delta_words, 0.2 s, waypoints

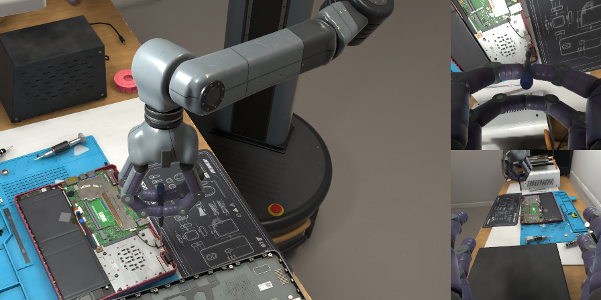R -329 778 1187, 51 29 -81, -86 9 -50, 151, tips 22 -87 176, 22 87 176, -22 87 176, -22 -87 176. L -33 889 752, 1 98 -20, 99 2 15, 4, tips 22 12 156, 22 -11 156, -22 -6 154, -22 7 154. Camera 1039, 6 70 71, 100 -9 0

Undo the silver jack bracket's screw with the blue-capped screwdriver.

R right 0 L left 14 down 1 away 3 tipaway 1 cw 43 tipright 4 close 4t500486491i499523483m500517489r500483488
